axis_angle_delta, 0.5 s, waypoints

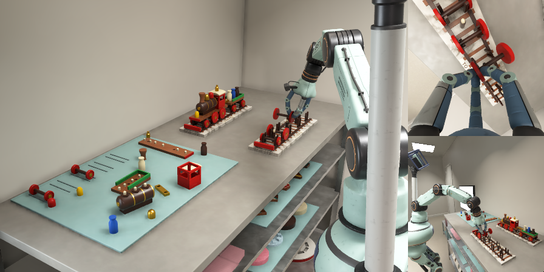R 380 -584 108, 28 1 -96, 46 -88 12, 5, tips 0 -7 147, 15 9 148, -7 3 147. Base. Camera -155 965 683, 48 -79 -39, -85 -52 1

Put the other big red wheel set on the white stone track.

position: -0.1 -0.2 -0.4; rotation: -0.55 -0.84 -0.02 0.6; gripper: 0.0; thumb: 0.0 0.5 -0.2; index: -0.7 -0.4 -0.4; middle: 0.5 -0.2 -0.3
base: 0.0 0.0 0.0
